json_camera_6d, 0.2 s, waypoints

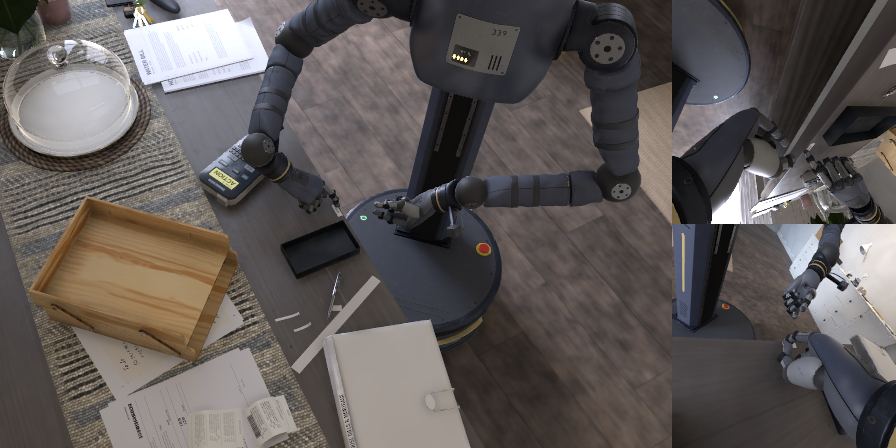R -62 -45 1766, 1 58 81, 98 14 -12, 0, tips 33 78 94, 29 110 121, 6 40 64, -10 38 59, -22 37 55. L 103 -35 1750, -98 -18 5, 7 -57 -82, 5, tips 15 -33 124, 15 -61 126, 6 -43 74, -10 -40 66, -21 -39 60. Camera 1433, 7 -57 -82
{"right": {"position": [-0.062, -0.045, 1.766], "rotation": [0.184, -0.802, 0.569, 0.983, 0.143, -0.117], "gripper": 0.000, "thumb": [0.033, 0.078, 0.094], "index": [0.029, 0.110, 0.121], "middle": [0.006, 0.040, 0.064], "ring": [-0.010, 0.038, 0.059], "little": [-0.022, 0.037, 0.055]}, "left": {"position": [0.103, -0.035, 1.750], "rotation": [-0.177, 0.804, -0.568, 0.068, -0.565, -0.822], "gripper": 0.005, "thumb": [0.015, -0.033, 0.124], "index": [0.015, -0.061, 0.126], "middle": [0.006, -0.043, 0.074], "ring": [-0.010, -0.040, 0.066], "little": [-0.021, -0.039, 0.060]}}

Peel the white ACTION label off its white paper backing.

{"right": {"position": [-0.064, -0.044, 1.769], "rotation": [0.184, -0.802, 0.569, 0.983, 0.152, -0.103], "gripper": 0.000, "thumb": [0.033, 0.078, 0.094], "index": [0.028, 0.104, 0.123], "middle": [0.006, 0.041, 0.063], "ring": [-0.010, 0.038, 0.059], "little": [-0.022, 0.037, 0.055]}, "left": {"position": [0.102, -0.035, 1.750], "rotation": [-0.177, 0.804, -0.567, 0.067, -0.565, -0.822], "gripper": 0.005, "thumb": [0.015, -0.032, 0.124], "index": [0.015, -0.062, 0.126], "middle": [0.006, -0.044, 0.074], "ring": [-0.010, -0.040, 0.066], "little": [-0.021, -0.039, 0.059]}}
